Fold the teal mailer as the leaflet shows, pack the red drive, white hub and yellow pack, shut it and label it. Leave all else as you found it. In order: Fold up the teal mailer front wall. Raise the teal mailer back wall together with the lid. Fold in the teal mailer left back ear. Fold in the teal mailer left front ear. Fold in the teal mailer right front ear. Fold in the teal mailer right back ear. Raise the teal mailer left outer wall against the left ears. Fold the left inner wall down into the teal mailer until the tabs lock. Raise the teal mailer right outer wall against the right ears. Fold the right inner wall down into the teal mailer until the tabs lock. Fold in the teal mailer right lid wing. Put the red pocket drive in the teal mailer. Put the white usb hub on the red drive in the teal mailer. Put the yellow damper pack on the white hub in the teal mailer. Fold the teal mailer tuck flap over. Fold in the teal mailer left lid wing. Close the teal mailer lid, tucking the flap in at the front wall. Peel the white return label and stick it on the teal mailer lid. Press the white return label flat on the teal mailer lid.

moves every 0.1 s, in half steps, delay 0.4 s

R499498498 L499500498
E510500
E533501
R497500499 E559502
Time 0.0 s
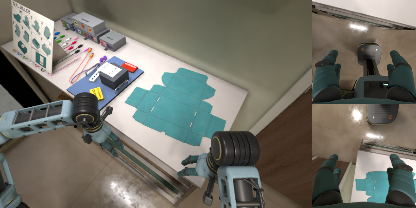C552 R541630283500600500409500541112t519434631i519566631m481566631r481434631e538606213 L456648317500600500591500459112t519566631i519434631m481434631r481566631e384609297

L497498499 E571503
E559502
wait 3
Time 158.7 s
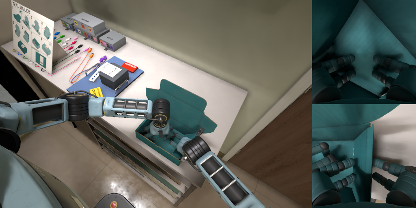C552 R538672324506591542584518449030t519476610i519523609m481525613r481477610e563598234 L510680339500600500600500510032t519524609i519476609m481476609r481525609e434620338

R504514495482508485500t500505499i500493498m500494496r500507498
R501512495487506489500t500505498i500493498m500495497r500506498
R501510495494502497500m500495497r500507498
R501510495501496506500i500493497 Lm500497504
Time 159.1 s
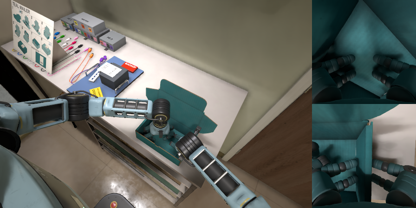C552 R540674323516593533583505445020t519481607i519518606m481519608r481482606e562598239 L510680339500600500600500509032t519524609i519476609m481476609r481524609e434620338

R501508495510490517500t500503498i500492496m500494496r500508497 Li500499502
R501506495517486525500i500492496m500494496r500509497 Lr500499502
R503504494521484532500i500492496m500494496r500510496
R503502494520486530500t500504498m500494496r500511495 Lt499503503
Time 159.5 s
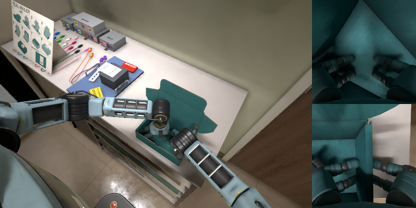C552 R540674323522594527581498442015t519485606i519516606m481517607r481482605e560598243 L510680339500600500600500509032t520524609i519476609m481476609r481524609e434620338

R503502494517488525500t500505497r500512493
R504502495513490518500t500506496r500513491
Rt500506495i500493498m500495497r500515490
R504502495505496504500t500507495m500495497r500515489
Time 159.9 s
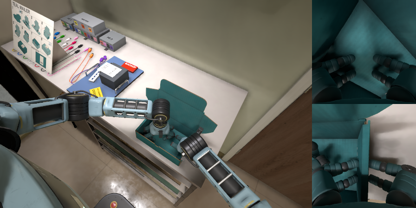C552 R540674323507593536584514447013t519485607i519514605m481515606r481482607e563598237 L510680339500600500600500509032t520524609i519476609m481476609r481524609e434620338

Rt500507494m500495497r500516488 Lt500502502
Ri500493498m500494497r500517487
Rt500508494i500492498r500517486 Lr500500501
Rt500508493i500492497r500518485
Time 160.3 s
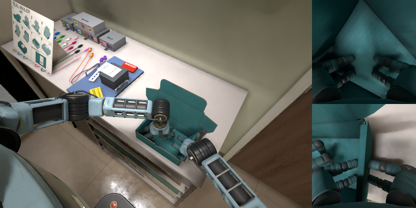C552 R540674323497591542584525452012t519484607i519513604m481514605r481481608e564598232 L510680339501600500600499510032t519524610i519476609m481476609r481524609e434620338

Rt500509493i500491497m500493496r500518484
Rt500509492i500491496 Li500498501
R503502494505496504500t500505496i500495498m500496498r500511492 Lt500502501
R500504496510494508500t500501500i500499500m500499500r500501500
R500504496512494509500t500498500i500502500m500502500r500498500
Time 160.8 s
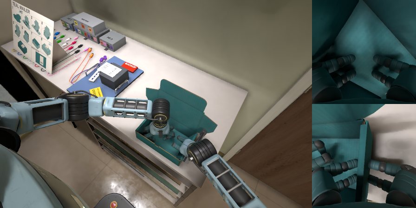C552 R540674323497591542584525452012t519485607i519513604m481514605r481481608e564599231 L510680339501600500600499510032t519524610i519476609m481476609r481524609e434620338

R498504497510496506500t500496500i500504501m500504501r500496500 Lr500500501
R497506499499500494500t500497499m500504500
R499506498484510477500
R500506500472518463500i500502500m500502500
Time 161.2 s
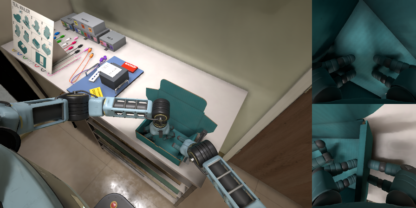C552 R540674323495589545584528454013t519484608i519513604m481514605r481480609e564599230 L510680339500600500600500510032t519524609i519476609m481476609r481524609e434620338

R500506500465522456500
R501506502467520459500t500503502i500499505m500499504r500499501 Li500498502
R501502502477514472500
Rt500502501i500498504m500498503
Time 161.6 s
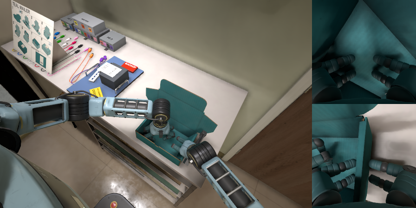C552 R540675322500591543585522452020t519480608i519516605m481517605r481476608e564599230 L510680339500600500600500510032t519524609i519476609m481476609r481524609e434620338

Rt500498500i500502501m500496501
Rt500502499i500497498m500497498r500504498 Lt500501502
R503504501501498502500t500508495i500489492m500490493r500513493
R501502502504496507500t500514491i500482486m500484486r500520486 Li500497502
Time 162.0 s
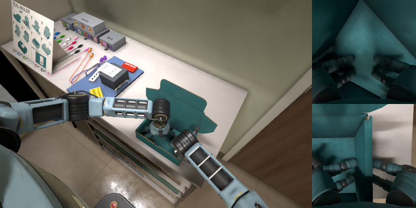C552 R540675322522594526581497442018t519482609i519517609m481517608r481476609e560599242 L510680339500600500600500510032t519525609i519476609m481476609r481524609e434620338

R502500499511494515500t500514490i500482485m500482485r500520486
R502496499516490523500t500513491m500483486r500518487
R501494497521486532500t500510493i500485488m500485488r500514490
R497488502524486533500t500506495i500490493m500490492r500506497 Lr500501501
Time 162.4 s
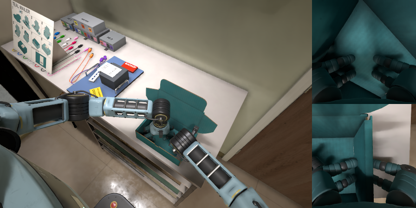C552 R540675322523594525581496442016t519483608i519515608m481515608r481479608e560599243 L510680339500600500600500510032t519524609i519476609m481476609r481524609e434620338

R498486501522488529500 Li500498502m500498504
R498486501518490522500 Lr500502501
Rt500507494r500507495 Lt500502502
Rt500508493
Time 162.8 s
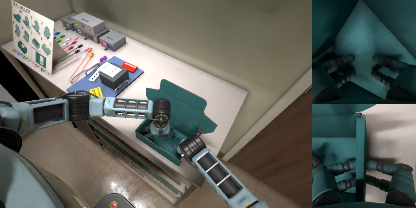C552 R541676322510593534584511447003t519489606i519508604m481508604r481488603e562600237 L510680339500600500600500509032t519524609i519475609m481475609r481523609e434620338

Lt500503502m500499504
Lr500502502
R500492500 Li500498502
Lr500502502
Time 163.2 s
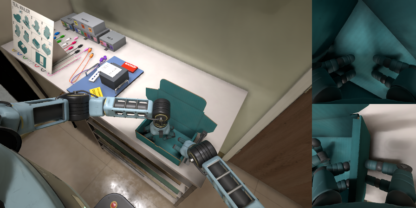C552 R540675322497591542584525453004t519488607i519508604m481508604r481487606e564600230 L510680339500600500600500509032t519524609i519475609m481475609r481524609e434620338

hold
R500492500501500502500t500507492i500492495m500492494r500507494
R500494500507498508500t500505494i500496498m500496497r500503497
R498498501513494514500t500504496i500498500m500498499r500500499e505494481
R497500499515492517500t500503497i500500501m500499500r500499500
R497502499516492516500t500502497i500501501m500501501r500498500
R498506501514494513500i500501501r500498500 Lr500502502
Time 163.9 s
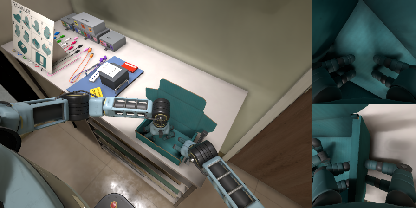C552 R540675322497590543584525453004t519488607i519508605m481508604r481487606e564600230 L510680339500600500600500509032t519524609i519476609m481476609r481524609e434620338

R500512500512496509500t500507496i500497501m500497500r500502500
R500516500i500497501
R499520498505498504500t500506496m500498501
R500524500t500505496i500498501r500502500 Lt500501502
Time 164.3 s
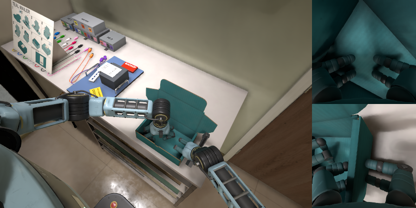C552 R540675322487586549584536459007t519487608i519510606m481510605r481485607e564599227 L510680339500600500600500510032t519525609i519476609m481476609r481524609e434620338

R499526498m500498502
R499528498t500504497i500496499m500497500r500503498
R499530498 Li500496502
R500530500t500504498i500497500m500497501 Lr500501502
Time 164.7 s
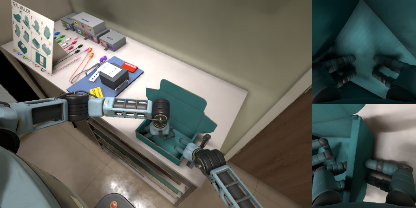C552 R540675322485584552583539461006t519487608i519510606m481510605r481485607e564600226 L510680339500600500600500510032t519525609i519477609m481476609r481525609e434620338

Lm500497504
Rm500498501 Lt500500502
Lm500496503
Li500497501r500500501
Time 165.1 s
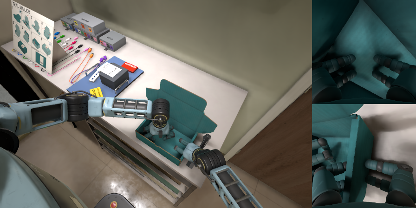C552 R540676322485584552583539460006t519487608i519509605m481509604r481485606e564600226 L510680339501600500600499510033t519525610i519476609m481477609r481525609e434620338

Lt500500501i500498501m500498502
R499524498498500497500t500507496i500494498m500495499r500506497 L497518499t500498499i500503499m500502499r500497499
R499514498487504486500t500510493i500490494m500490495r500511493 L499512498t500497498i500506497m500505497r500494497
R501506497480508477500i500489494 L501506497m500505498r500495498
R500500500480510477500 L502500499i500503499m500502499r500497499
R498496504484510481500r500510493 L497496502t500500501i500499501m500499501r500501501
R494496513 L491496512t500501501
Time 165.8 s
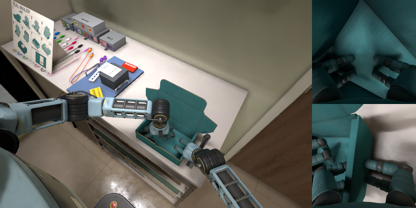C552 R540676322486585550583538459006t519487608i519509605m481509604r481485606e564600226 L510680339501600500600499510032t519524609i519476609m481477609r481524609e434620338

R487496526i500489493m500490493 L486496527t500503502i500496502m500496502r500504502
R481498543499502498500 L481498543t500503502m500496502r500504502
R475498561 L476498562r500504502
R471500577 L470500580t500502501m500497502
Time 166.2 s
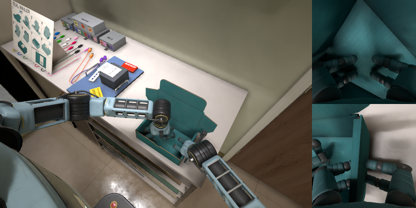C552 R541676323499591541585523452004t519488607i519508606m481508606r481488606e564599231 L510680339500600500600500510026t519522608i519480607m481480607r481520607e434621338

R467500591 L467502591m500497501r500503501
R464500597t500508495i500489491m500490492r500508494 L465502599
R465498595 L466500596
R468498584 L469500585
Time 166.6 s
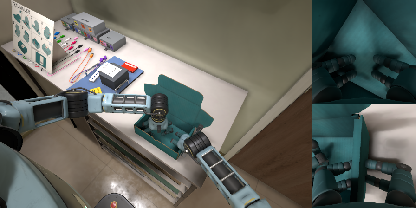C552 R538675330500592540585521451004t519488608i519508606m481508606r481488606e562600238 L508680347500600500600500509032t519524610i519477609m481477609r481524609e432619340

R473498569 L473500569
R479498552 L479500552
R485498534t500505497i500494495m500494495r500505497 L486502536
R492498518t500501500i500499500m500499500r500501500 L492506518r500501500
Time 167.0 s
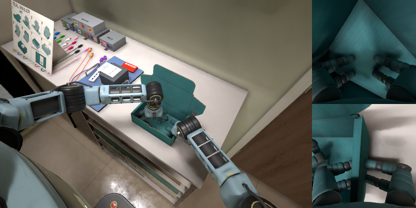C552 R533676345500592540585521451004t519488608i519508606m481508606r481488606e555602251 L503680362500600500600500509032t519525610i519476609m481475609r481525610e429616344

R497498506502502499500t500498500i500502500m500502500r500498500 L497510506t500500499r500499500
R500498500501502497500t500496500i500504500m500504500r500496500 L498512501m500501500
R499498498500502496500t500491499i500511500m500511500r500491500 L499514498t500499500
R499498498499502494500t500488500i500515501m500515501r500488502
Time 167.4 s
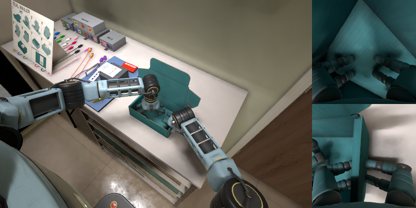C552 R530675354500592540585521451004t519488608i519508606m481508606r481487606e548603260 L500680371500600500600500509032t519525610i519476609m481475609r481525610e428614346

R498490497497504490500t500491501i500512502m500512502r500492502
R500474496494506485500t500496501i500507502m500507502
R496456493492512482500 Li500499501
R493440492487518482500
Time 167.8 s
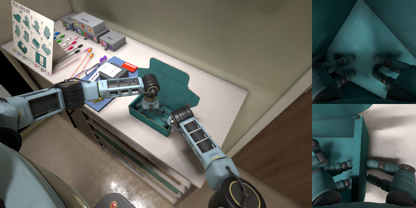C552 R530675354502592540584520450016t519482608i519515607m481515607r481482607e547603261 L500680372500600500600500509032t519524609i519476609m481475609r481525609e428614346

R488432491482526485500
R482428492474540495500
R479438492475542501500
R483458494481530504500
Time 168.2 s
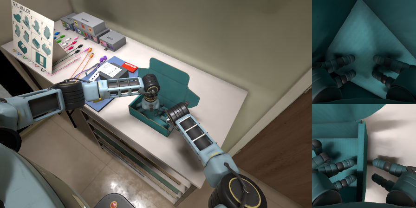C552 R530671354511592537583512446032t519475609i519524609m481524609r481476609e547600263 L500680372500600500600500509032t519524609i519476609m481476609r481524609e428614346

hold
Lm500501502r500500502
Li500499502
Lt499500502
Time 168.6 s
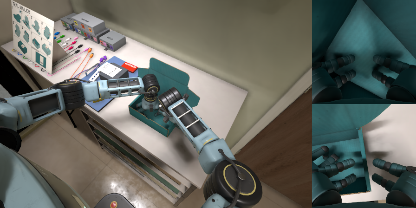C552 R527660352520595522571502430032t519476609i519524609m481524609r481476609e543595268 L500680372500600500600500509032t519524609i519476609m481476609r481524609e429614346

hold
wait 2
R502502499 Lt501501501
Lt501502501
hold
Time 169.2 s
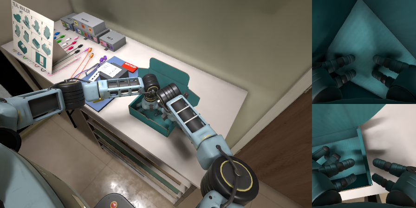C552 R526658351520596519569500427032t519476609i519524609m481524609r481476609e541593270 L500680372500600500600500509031t517523609i519476609m481476609r481524609e429614346

hold
Lm500500501
Li500499501
R499498498498504501500t500498502i500503502m500503502r500498502 Lr500500501
R502488492492532514500 L496516498
R505474485482564529500 L497520499
R511466480479588543500m500501501
R516464477478598550500 Lt501502501
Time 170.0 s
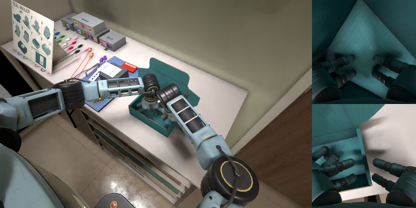C552 R527659351520596519569500427032t519476609i519524609m481524609r481476609e542594270 L500680372500600500600500509031t518524609i519476609m481476609r481524609e429614346

R523470475484598551500
R529474474490596550500
R537480472498598552500
R546484468506600554500 Lm500499502
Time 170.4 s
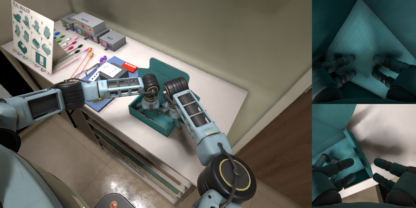C552 R527655349509599506540502408036t519474611i519526611m481526611r481474611e540593271 L500680372500600500600500509032t518524609i519476609m481476609r481524609e429614346

R553490467513600555500 Li500498502
R555490468520598551500 Lt499502502
R563490489524592541500
R574488515525582534500
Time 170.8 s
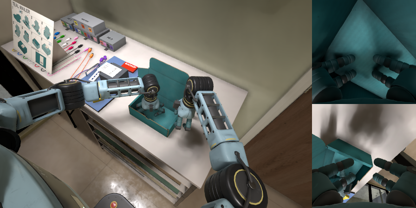C552 R531650344481598504485501401036t519474611i519526611m481526611r481474611e545594267 L500680372500600500600500509031t519524609i519476609m481476609r481524609e429614346

R583488556521564525500
R587490586516544516500 Lt500503502
R565494596510524508500
R536498593504512502500
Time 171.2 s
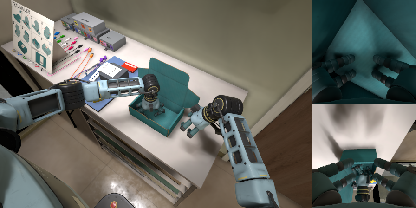C552 R540648341465589531436501423036t519474611i519526611m481526611r481474611e556601250 L500680372500600500600500509032t519524609i519476609m481476609r481524609e429614346

R491500572
R456502551
R433506509 Lm500499503
R426508472
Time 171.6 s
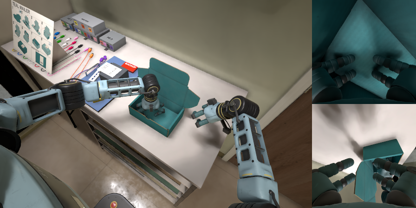C552 R553647353466582546419499441036t519474611i519526611m481526611r481474611e555601252 L500680372500600500600500509032t518524609i519476609m481476609r481524609e429614346

R425512442
R420514435 Lr500500502
R415518454500498500500
R414520483502498496500
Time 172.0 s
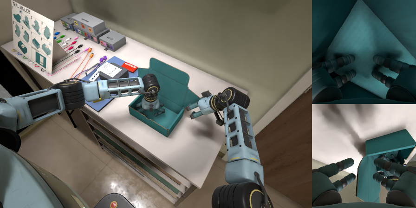C552 R547647360467582547418500443036t519474611i519526611m481526611r481474611e549600261 L500680372500600500600500509032t518524609i519476609m481476609r481524609e429614346

R423520515512498484500 Lr500501502
R436520537522498471500
R453518562536498458500 Lt500503502m500498503
R470516580541498451500
